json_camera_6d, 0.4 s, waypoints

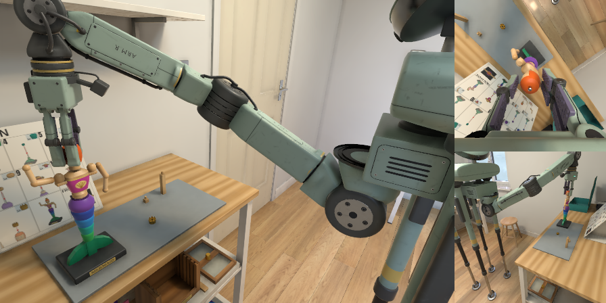R -310 0 519, -4 92 39, 18 39 -90, 44. Base. Camera 498, 5 -92 -39
{"arm": {"position": [-0.310, 0.000, 0.519], "rotation": [0.983, -0.030, 0.182, 0.179, 0.388, -0.904], "gripper": 0.044}, "base": [0.000, 0.000, 0.000]}

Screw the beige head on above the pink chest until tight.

{"arm": {"position": [-0.310, 0.000, 0.518], "rotation": [0.984, -0.027, 0.175, 0.172, 0.388, -0.906], "gripper": 0.023}, "base": [0.000, 0.000, 0.000]}
